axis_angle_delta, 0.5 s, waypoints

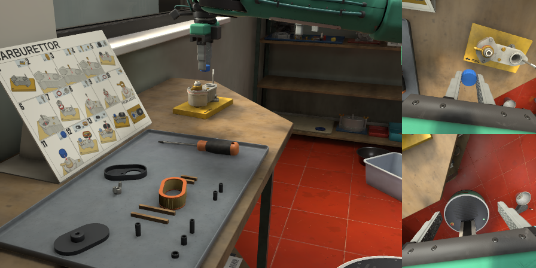R 487 -117 259, 0 0 -100, 0 -100 0, 110. L 676 168 165, -1 0 -100, 22 -98 0, 29. Base. Camera -62 1171 404, 56 -75 -34, -80 -60 1

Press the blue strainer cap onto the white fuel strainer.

right position: 0.0 -0.1 0.0
left position: 4.9 -3.0 -3.2; rotation: -0.10 -0.78 0.61 0.8; gripper: 0.0
